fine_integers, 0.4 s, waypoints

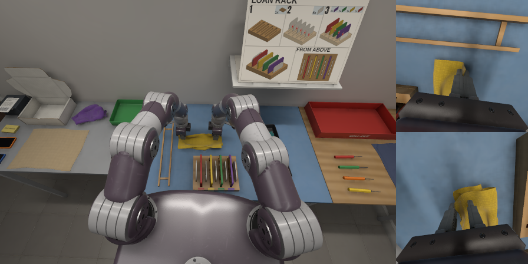R 539 -53 829, 0 0 -100, -100 0 0, 28. L 520 131 826, -3 0 -100, 100 -1 -3, 3. Base. Head 5 57. Camera 14 6 1678, 54 4 -84, 8 -100 0
53888,-5314,82948,-22205,22189,-47,2788,52016,13129,82555,-22107,-21989,399,326,0,0,0,795,9983

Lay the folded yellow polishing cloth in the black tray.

55295,-5291,82815,-22222,22204,120,4728,51983,13127,82515,-22104,-21984,402,0,6,-1,0,815,9981
